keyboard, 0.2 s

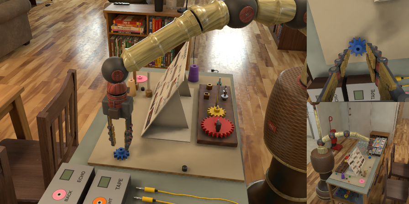R -112 674 808, 0 100 0, 98 0 -20, 40. Base. Camera 751, 0 53 85, 100 0 0

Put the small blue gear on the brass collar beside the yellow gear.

> f14
